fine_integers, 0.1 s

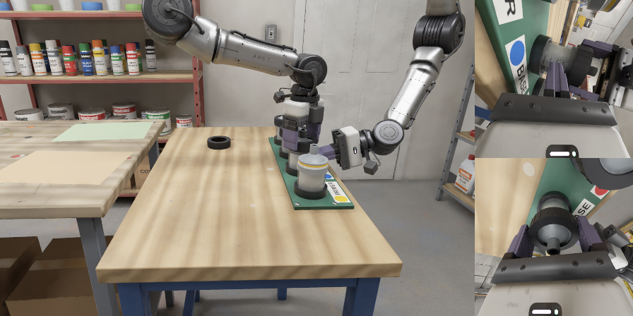R 124 -72 955, 0 0 -100, -63 78 0, 75. L 126 -27 915, 0 -97 -26, 0 -26 97, 0. Base. Camera 870 -251 1210, -93 2 -37, 2 100 0
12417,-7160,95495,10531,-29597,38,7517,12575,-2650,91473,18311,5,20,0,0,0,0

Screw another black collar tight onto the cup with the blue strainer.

12364,-6943,95195,3330,-31232,36,6918,12505,-2947,91384,18347,13,3,34,-11,-1,0
